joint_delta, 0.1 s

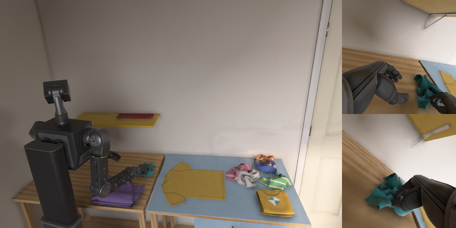R joints -12 -6 8 94 5 -17 -10, 487 -223 828, 45 -4 -89, 89 -8 46, 0, tips 13 30 106, 19 42 106, 3 41 107, -11 39 103, -23 40 92. L joints 37 31 -82 107 -9 -48 140, 458 -45 939, 17 -80 -58, -94 -31 15, 37, tips 13 -15 105, 18 -63 106, 3 -64 105, -10 -64 102, -23 -66 92. Torso joints 859. Base. Camera -928 -1002 1906, 87 33 -36, 33 -94 -5

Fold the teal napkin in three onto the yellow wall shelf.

R500500500500500500500501t501521492i498490496m501493496r500500500l500501500 Lt500500500i500500500r500500501l500500500 B500500500
